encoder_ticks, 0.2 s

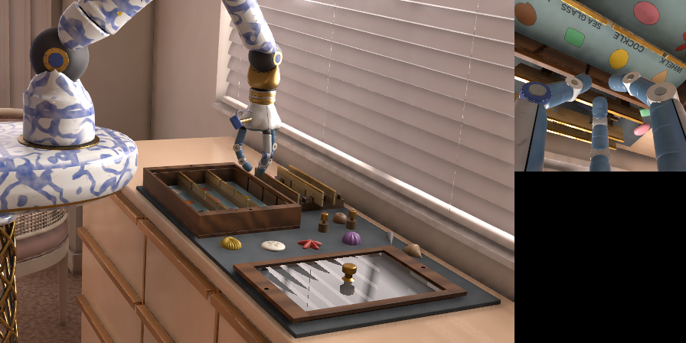R joints 21 41 28 107 -29 39 -62, 512 1 99, 0 0 -100, 8 100 0, 22, tips 0 -19 146, 17 10 146, -17 9 147. Torso joints 540. Base. Camera -344 -1636 614, 45 85 -27, 89 -44 7
2289,2520,2361,3264,1715,2488,1343,22,0,-19,146,17,10,146,-17,9,147,540,0,0,2048

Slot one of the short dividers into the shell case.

2237,2525,2298,3222,1784,2495,1543,22,0,-19,147,17,10,146,-17,9,147,540,0,0,2048
